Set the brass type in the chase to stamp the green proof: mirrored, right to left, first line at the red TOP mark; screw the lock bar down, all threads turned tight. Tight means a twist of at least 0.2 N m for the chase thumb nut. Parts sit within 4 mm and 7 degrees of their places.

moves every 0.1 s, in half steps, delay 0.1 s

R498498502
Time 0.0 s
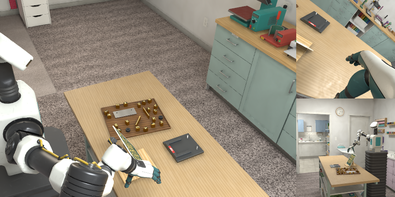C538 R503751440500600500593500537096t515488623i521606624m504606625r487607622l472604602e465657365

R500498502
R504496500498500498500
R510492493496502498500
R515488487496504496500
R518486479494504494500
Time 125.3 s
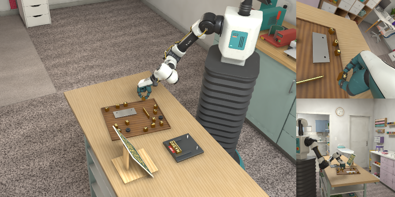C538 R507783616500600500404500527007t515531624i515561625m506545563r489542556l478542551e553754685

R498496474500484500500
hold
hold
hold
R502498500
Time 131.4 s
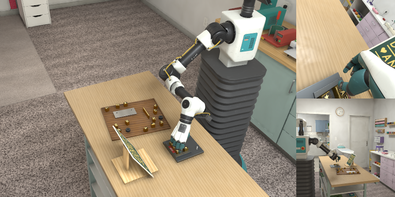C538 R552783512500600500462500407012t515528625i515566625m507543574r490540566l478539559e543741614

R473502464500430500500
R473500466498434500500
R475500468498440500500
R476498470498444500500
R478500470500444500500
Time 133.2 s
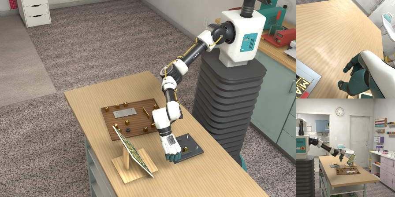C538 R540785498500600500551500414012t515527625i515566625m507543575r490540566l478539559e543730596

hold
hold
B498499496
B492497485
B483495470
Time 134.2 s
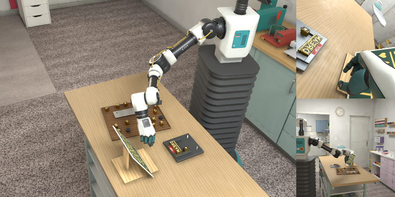C538 R508785531500600500535500406012t515527625i515566625m507543575r490540566l478539559e527729628

B459490427
B461490430
B466491439
B471492449
B478494461
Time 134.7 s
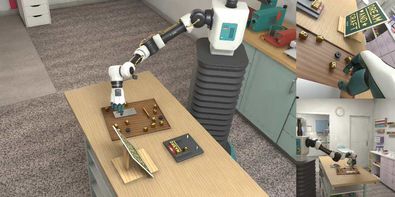C538 R473785589500600500510500401012t515527625i515566625m507543575r490540566l478539559e516730677

B487496475
B495498490
hold
hold
hold
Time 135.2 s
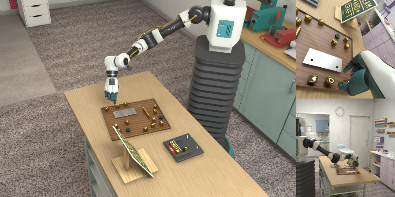C538 R465785609500600500502500400012t515527625i515566625m507543575r490540566l478539559e515730692

hold
hold
hold
hold
hold
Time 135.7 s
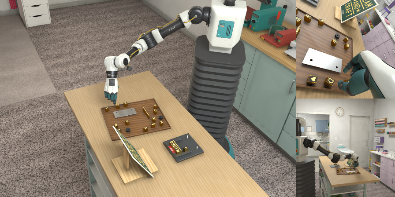C538 R464785609500600500502500400012t515527625i515566625m507543575r490540566l478539559e515730692

R508504505
R515512511500502500500
R519524519500504500500
R522532520
R517534515500502500500
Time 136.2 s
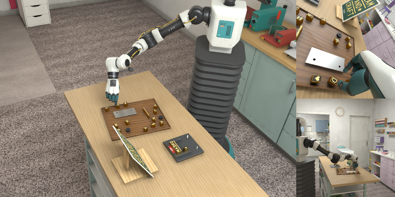C538 R467788610500600500501500400012t515527625i515566625m507543575r490540566l478539559e515730696

R511530507
R504522502
R502514500
hold
hold
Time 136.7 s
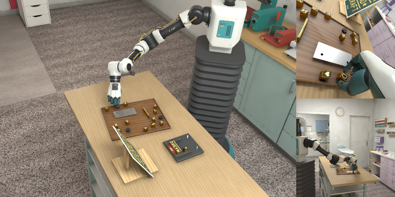C538 R468796612501600500500500400012t515527625i515566625m507543575r490540566l478539559e517733697

R504496502
Rt500506500i500495500
hold
Rt500506500i500495500
Rt500506500i501495500
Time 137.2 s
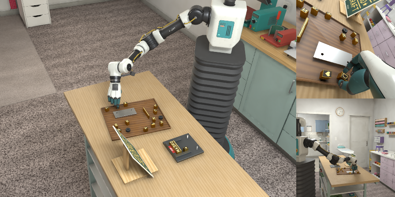C538 R469796612500600500500500400007t515531625i515563626m507543575r490540566l478539559e517734697

Rt500501500i501495500
Rt500507498i501494498m500500499
Rt501517493i502484493m500500497r500500497l501500498
Rt503528488i504476488
Rt503528488i505474488m500500497r500500497l501500497
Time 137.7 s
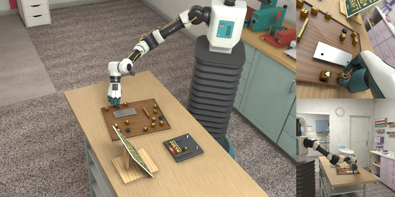C538 R469796612500600500500500400003t515534625i516560625m507543574r490540566l479539559e517734697

Rm500500497r500500497
Rm500500497r500500497l501500498
Rt504527488m500500497r500500497l500500498
Rt505527488m500500497r500500497l500500498
R502494500
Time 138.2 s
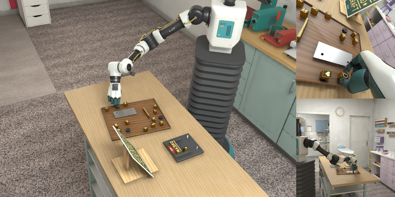C538 R469796612500600500500500400001t514535624i516560625m507543569r490540561l479539555e517734697

R502486500m500500497r500501497l500501498
R502472502
R504452502500502500500m500500497l500501498
R508436497500506500500
R523440488500518500500m500501498r499501499l500501499
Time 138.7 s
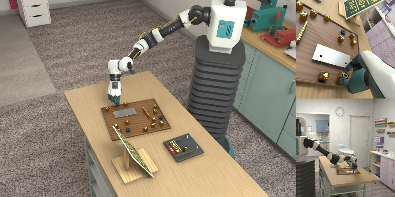C538 R469791612500600500500500400001t515535624i516560625m507544565r491541557l479540552e515731699

R544452477500530500500
R566472467500544500500
R575486458500552500500t505526489r500501499l500501499
R585494451500560500500
R588496445500566500500
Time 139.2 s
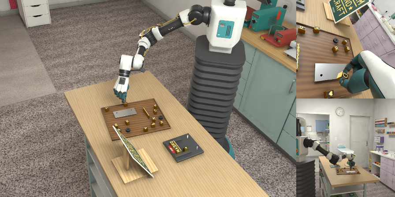C538 R480782606500600500471500404002t515535624i516560625m507545563r490542556l478542551e517733704

R592496443500570500500
R594496443500570500500
R594496445502568500500
R594496445502568500500
R596496445502568500500
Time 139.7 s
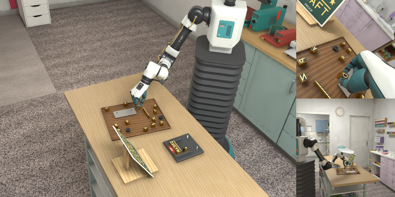C538 R503782592501600499422500438002t516535624i516560625m507545563r490542556l478542551e549759679

R592498449504564500500
R577498458504554500500
R556496470502538502500
R531496484500520502500
R514496495500508500500
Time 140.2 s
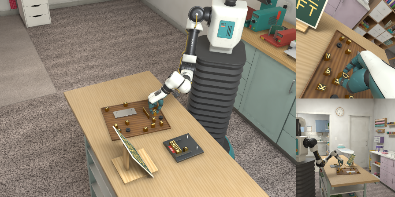C538 R523781580500600500401500484002t516535624i516560625m507545563r490542556l478542551e576758655

hold
hold
hold
B500500504
B502502517
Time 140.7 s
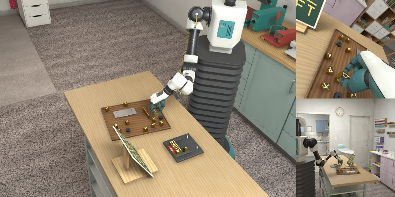C538 R524781579500600500401500488002t516535624i516560625m507545563r490542556l478542551e578757654

B505505534
B507507550
B508508561
R504498498 B508508565
B508508564
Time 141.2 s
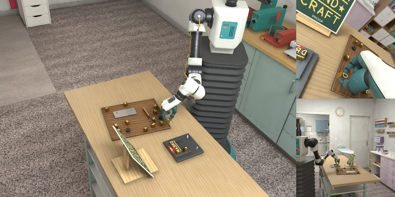C538 R543781563500600500403500474002t516535624i516560625m507545563r490542556l478542551e585757644

B507507556
B505506543
B503504526
hold
hold
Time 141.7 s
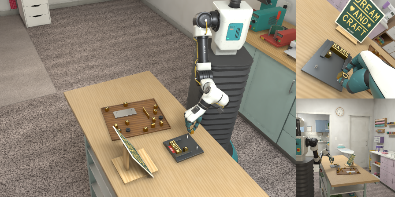C538 R570782545500600500410500457002t516535624i516560625m507545563r490542556l478542551e597757633

hold
hold
hold
hold
hold
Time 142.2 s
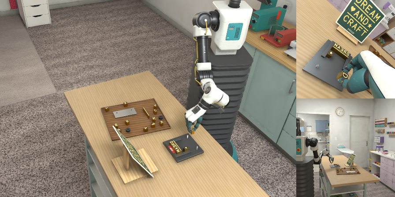C538 R570782545500600500410500457002t516535624i516560625m507545563r490542556l478542551e597757633

hold
R509502491500498500500
R516510479498496502500
R524518472498496502500
R522524476498496502500
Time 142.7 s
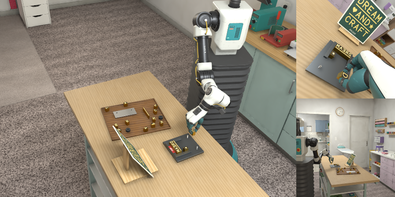C538 R571783543500600500410500456002t516535624i516560625m507545563r490542556l478542551e598756631

R515530487498496502500t502526489r500501500
R506534498
R502530504
R500520502t502520493i503480492
R500508502t501507498i501493498
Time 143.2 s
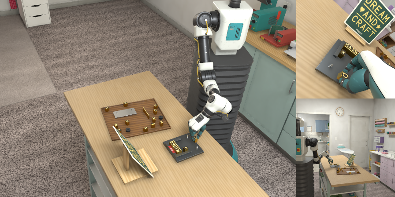C538 R574791539499600499411498454002t516535624i516560625m507545563r490543556l478542551e600756631

Rt500499500i500501500
Rt500497500i500503500
Rt500495500i500505500
Rt500488500i500511500m500500502r500498503l500498503
Rt500490500i500509500m500499507r500499503l500499503
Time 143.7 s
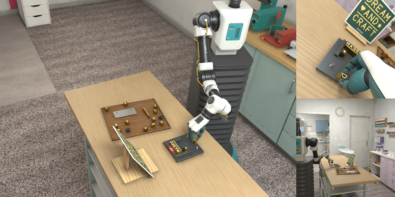C538 R574793539499600499411498454007t515532624i516563625m507545563r490543556l478542551e600756631

Rt500494500i500505500m499501507r500498507l501498506
Rm499500506r500499504l501499503
Rm499500505l501498504
Rm500500502r500500502l501499503
R500496502500494498500m500500502
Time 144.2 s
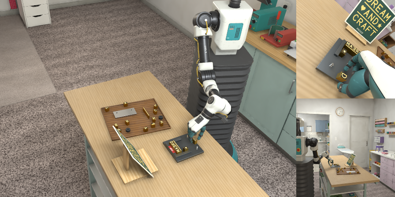C538 R574793539499600499411498454020t515523624i516571625m506544571r490541562l479539556e600756631

R498496500502482498500m500500502r500500502l500500502
R498496502502458498500m500500502r500500502
R500498502500434498500m500500501
R500498504500414500500r500500502
R500496502498402500500
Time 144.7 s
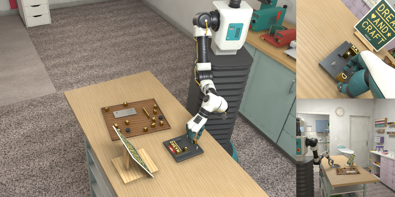C538 R574793539500600500427501431020t515523624i516571625m506544574r490541565l479539559e596759635

R500494502498396500500
R502494502498394500500
R502496502498398500500
R502496500498408498500
R502496500500430498500
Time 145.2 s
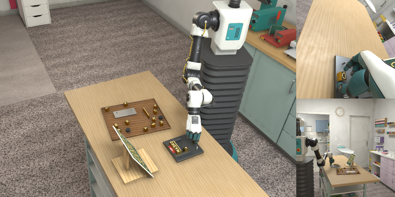C538 R573793540499600500508500400020t515523624i516571625m506544574r490541566l479539559e578761641

R502494502500456498500t500505500i500496500
R502496502500478498500
R502496502t500505500i500496500
Rt499504500i499496500
Rt499504500i499496500
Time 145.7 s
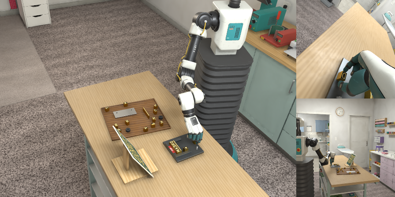C538 R573793539500600500544500410014t515527624i516568625m506544574r490541566l479539559e569757638

Rt500504500i500495500
Rt500504500i500495500
Rt501505499i501495499
Rt501515495i502485495m500500498r500500497l500501498
Rt503525490i504476490m500500497l501500497
R502494502t503527488i505473488m500500497
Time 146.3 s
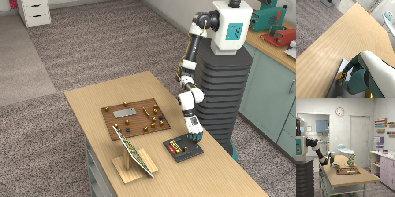C538 R573793539501600500544500410008t515531625i515564626m506544574r490541566l479539559e569757638

R502486502t503528489m500500497r500500497l501501497
R500474502i505473489m500500497l501500498
R498460502500506502500m500500497r500500497l500500498
R496454500500516502500m500500497r500500497l500500498
R492464499500534500500
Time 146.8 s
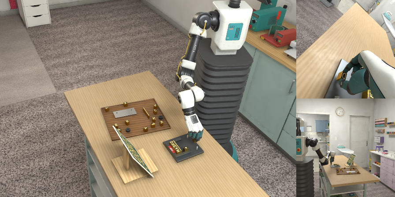C538 R573789539500600500542500409006t515532624i515563625m506544569r490540561l479539555e569757638

R486478499500550500500i505473488m500500497r500500497l500501498
R482488499500562500500
R480490498500566500500
R480492498500570500500m500500497r499501498l500501499
R478492496500570500500
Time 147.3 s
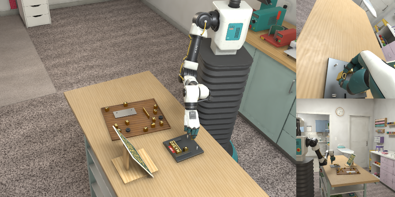C538 R569784538501600500499500400006t515532624i515563625m506544565r491540558l479540552e574759638

R478492496500570502500
R478490496500570502500
R480492498502570502500m500501500r500502499l500501499
R480490498502570500500
R480492498500568500500
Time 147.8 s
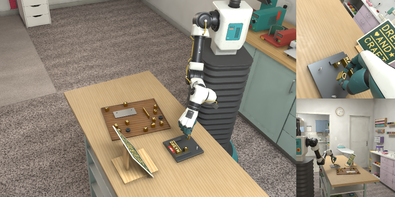C538 R563782537501600500441500419006t515532624i515563625m506545563r490542556l478541551e584758634

R482492497500560502500
R488494499502546502500
R492492501500530502500
R496494502500514500500
R500496502500504500500
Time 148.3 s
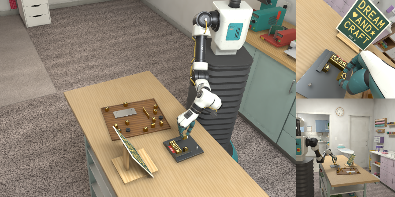C538 R558782536500600500411500455007t515532624i515563625m506545563r490543556l478542551e588753626

hold
hold
hold
R501504488500500502500
R500512476
R500518472498500502500
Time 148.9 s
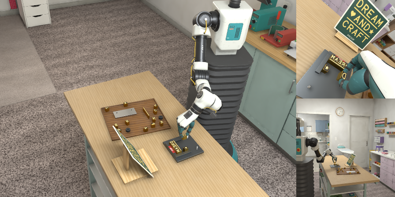C538 R558782535500600500410500456007t515532624i515563625m506545563r490543556l478542551e589752624

R500524478498500502500
R501532488498500502500
R502534498
R502526500
R500514496
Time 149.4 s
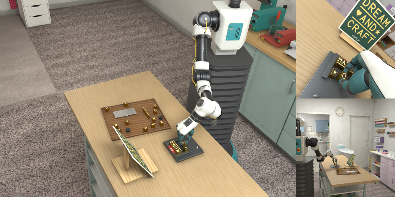C538 R558790530499600499410498456007t515532624i515563625m506545563r490543556l478542551e590750622

R499504492
R501500490
R503496492
R504496496
hold
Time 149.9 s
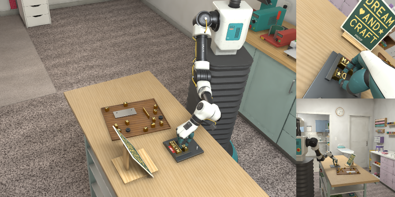C538 R558793528499600499410498456007t515532624i515563625m506545563r490543556l478542551e590748620

hold
Rt502521492i504479492
Rt500507498i501493498
Rt500499500i500501500
Rt500497500i499503500
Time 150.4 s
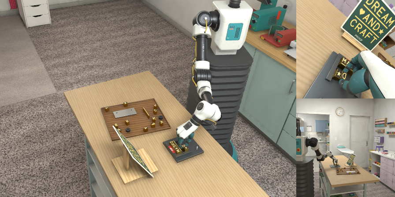C538 R558793528498600499410498457008t514532624i516564625m506545563r490543556l478542551e590748619

Rt501496500i500504500
R502496502
hold
Rt500499500i500503500
R500494502i500503500
R500486502i500504500
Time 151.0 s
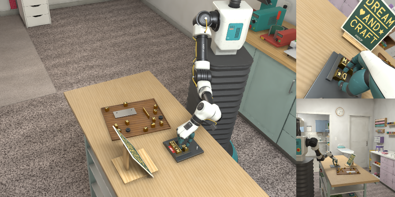C538 R558793527498600499410498456013t515527624i515566625m506545563r490543556l478542551e590748619

R500474502t500497500i500506501m500499503r500499502l500499501
R500456506500496500500i499506501m500499506r500497503l501497503
R497446510500490500500i499502500r500498506l500499504
R492456521500474500500i500498500m500500506r500499504l501498504
R484472533500456500500m500500505r500500503l501499506
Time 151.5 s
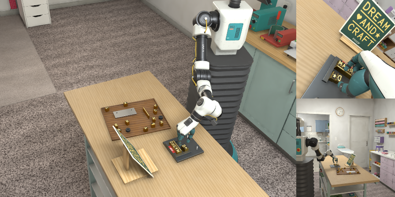C538 R557785528498600499411498454019t515525624i515572626m506544568r490540559l478540553e589748620

R477488544502442500500m500500502r500500502
R474496548500434500500m500500502r500500502
R474502550500430498500m500500502r500500502
R476504550500430498500r500500502l500500501
R476502548500430500500r500500502
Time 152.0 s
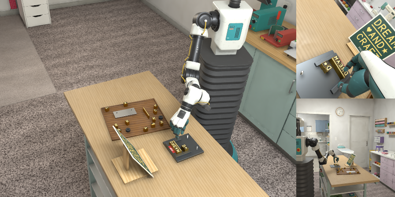C538 R552783538499600499445499417017t515524624i515570626m507544573r490540563l479539559e574757636

R476502548500430500500r500500502
R476502550502430500500
R476502550502432498500
R475502546500434498500
R477502542500440498500
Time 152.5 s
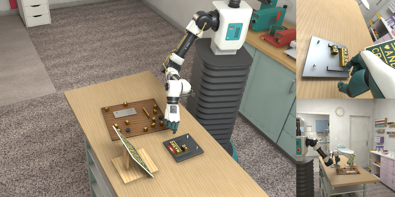C538 R545784551499600500504500400017t515524624i515570626m507544574r490540566l479539560e545752653

R484500531500454498500
R489498519500470498500
R495498508
R498498504502496500500
hold
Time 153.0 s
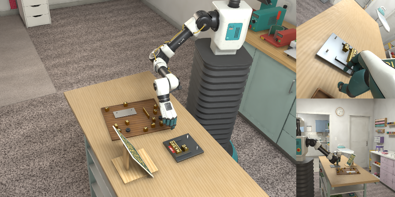C538 R541785557500600499539499408017t515524624i515570626m507544574r490540566l479539560e530741659

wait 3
R502498500
hold
R502498500
hold
hold
B498499495
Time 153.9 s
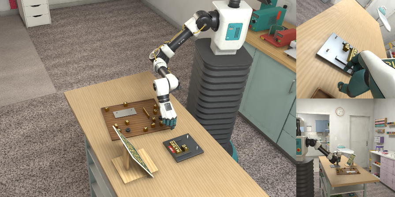C538 R541785557500600500540500408017t515524624i515570626m507544574r490540566l479539560e531741659

B493496481
B487493463
B483491452
B482490450
B485491459
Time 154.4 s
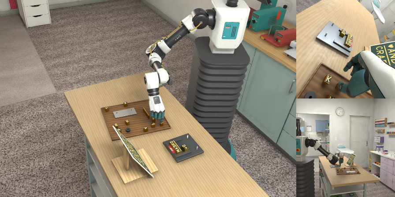C538 R524785574500600500529500404017t515524624i515570626m507544574r490540566l479539560e525741673

B492495477
hold
hold
hold
hold
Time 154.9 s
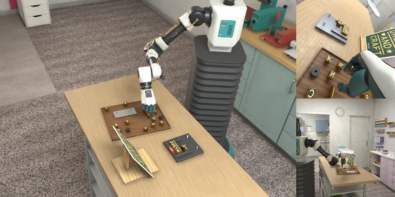C538 R516785583500600500523500403017t515524624i515570626m507544574r490540566l479539560e523742685

hold
hold
hold
hold
hold
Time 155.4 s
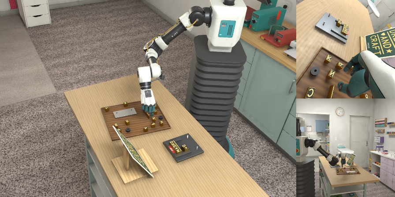C538 R516785584500600500523500403017t515524624i515570626m507544574r490540566l479539560e523741685

hold
R508504499
R516512501
R526524500
R532532500
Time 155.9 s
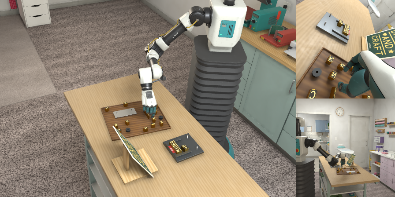C538 R518787583500600500523500403017t515524624i515570626m507544574r490540566l479539560e524743685

R524534500
R512532499
R504522500
R502514500
hold
